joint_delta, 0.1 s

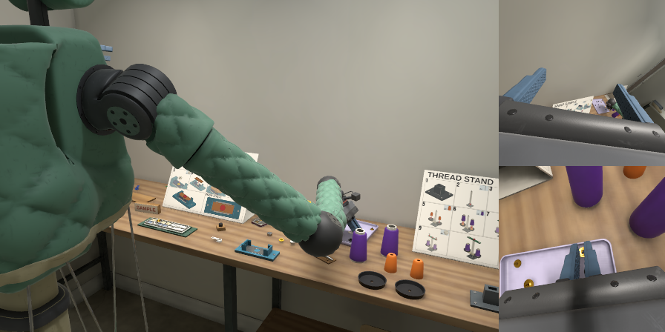R joints 29 42 -32 77 13 -102 -70, 777 -633 36, -10 -63 -77, -99 16 0, 9. L joints 38 79 -18 111 -58 33 -12, 759 457 679, 71 -69 -13, -63 -71 33, 110. Torso joints 825. Base. Camera -615 -808 711, 87 39 -29, 41 -91 -1

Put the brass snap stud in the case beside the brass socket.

R502503502507503492498491 B500500500
